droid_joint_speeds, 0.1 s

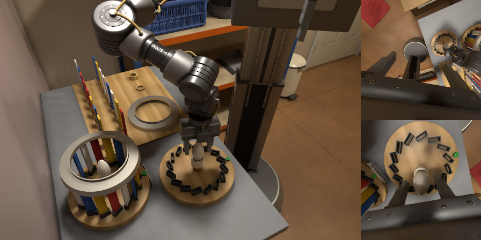R joints 72 36 -104 111 -72 -22 144, 414 -241 135, 0 0 -100, -32 95 0, 60. L joints 148 -6 -131 99 -32 50 -160, 457 -2 546, 0 0 -100, 0 -100 0, 110. Torso joints 933. Base. Camera 954 -221 759, -72 -10 -68, -14 99 0

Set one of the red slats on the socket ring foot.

[0.73, 0.02, -0.46, 0.46, 0.13, 0.37, 0.42, 0.81, 0.02, 0.00, 0.01, -0.02, 0.00, 0.03, 0.00, 0.00, -0.013, 0.000, 0.000, 0.00]
